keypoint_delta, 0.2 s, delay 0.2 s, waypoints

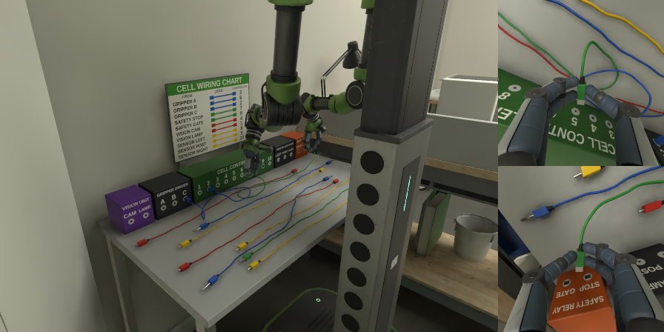R 294 520 1494, -6 100 1, -85 -4 -52, 8, tips 0 -14 145, 12 11 147, -12 11 146. L 1 520 1195, -2 100 7, -40 5 -91, 8, tips 0 14 144, 12 -11 147, -12 -11 146. Base. Camera 1397, -1 38 93, 100 2 0

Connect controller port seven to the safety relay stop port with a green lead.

R501502511491500496509500498t500504499i500497499m500496499 L533502544505499511505499493t500491496i500509497m500507497 B500500500
